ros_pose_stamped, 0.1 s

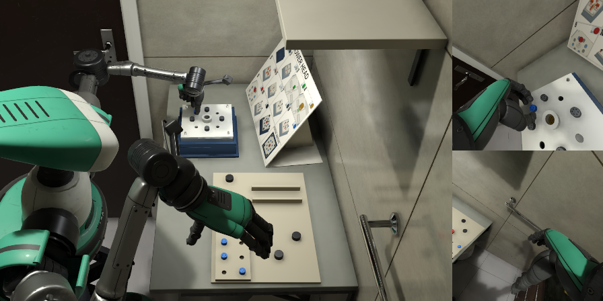R 439 -272 485, 0 0 -100, 100 0 0, 96, tips 15 -12 123, 21 106 124, 4 106 125, -13 107 122, -28 104 102. L 345 551 105, -1 3 -100, 19 -98 -3, 23, tips 15 -28 124, 25 -65 125, 7 -66 125, -10 -40 61, -22 -40 55. Base. Camera 427 -763 1154, 1 72 -69, 100 -1 1
right_pose: {position: {x: 0.4386, y: -0.2716, z: 0.4851}, orientation: {x: -0.707, y: -0.708, z: 0.000, w: 0.001}}
right_gripper: {position: 0.0960}
right_thumb: {thumb_x: 0.0149, thumb_y: -0.0120, thumb_z: 0.1231}
right_index: {index_x: 0.0211, index_y: 0.1056, index_z: 0.1242}
right_middle: {middle_x: 0.0039, middle_y: 0.1063, middle_z: 0.1253}
right_ring: {ring_x: -0.0125, ring_y: 0.1067, ring_z: 0.1216}
right_little: {little_x: -0.0282, little_y: 0.1044, little_z: 0.1022}
left_pose: {position: {x: 0.3454, y: 0.5514, z: 0.1051}, orientation: {x: -0.995, y: -0.098, z: 0.006, w: 0.015}}
left_gripper: {position: 0.0230}
left_thumb: {thumb_x: 0.0154, thumb_y: -0.0277, thumb_z: 0.1238}
left_index: {index_x: 0.0245, index_y: -0.0653, index_z: 0.1251}
left_middle: {middle_x: 0.0072, middle_y: -0.0662, middle_z: 0.1251}
left_ring: {ring_x: -0.0102, ring_y: -0.0399, ring_z: 0.0613}
left_little: {little_x: -0.0217, little_y: -0.0403, little_z: 0.0550}
base: {forward: 0.0000, left: 0.0000, turn_left: 0.000}

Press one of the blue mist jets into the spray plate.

right_pose: {position: {x: 0.4389, y: -0.2716, z: 0.4846}, orientation: {x: -0.707, y: -0.708, z: 0.001, w: 0.002}}
left_pose: {position: {x: 0.3465, y: 0.5524, z: 0.1073}, orientation: {x: -0.995, y: -0.098, z: 0.006, w: 0.015}}
left_gripper: {position: 0.0227}
left_thumb: {thumb_x: 0.0155, thumb_y: -0.0272, thumb_z: 0.1238}
left_index: {index_x: 0.0237, index_y: -0.0652, index_z: 0.1251}
left_middle: {middle_x: 0.0070, middle_y: -0.0659, middle_z: 0.1251}
left_ring: {ring_x: -0.0102, ring_y: -0.0399, ring_z: 0.0633}
left_little: {little_x: -0.0217, little_y: -0.0403, little_z: 0.0580}
base: {forward: 0.0002, left: 0.0001, turn_left: 0.000}
